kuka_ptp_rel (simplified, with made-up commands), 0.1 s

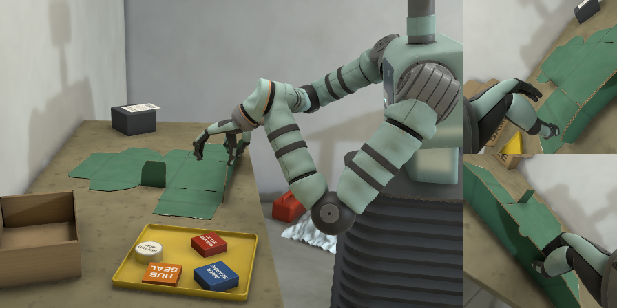R joints 54 35 -52 117 56 -110 102, 487 -57 47, 7 1 -100, 99 12 7, 0, tips 14 37 102, 14 46 103, 3 46 104. L joints 35 18 -12 124 54 -126 70, 508 160 111, 13 -2 -99, -99 5 -14, 61, tips 13 -2 104, 17 -76 105, 4 -76 105. Torso joints 221. Base. Camera 307 1300 537, 13 -93 -34, -99 -15 4

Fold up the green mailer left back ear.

L: PTP_REL {A1 -1.95, A2 -0.21, A3 -1.80, A4 1.16, A5 -2.97, A6 0.80, A7 1.11}
L: GRIP(60.9)
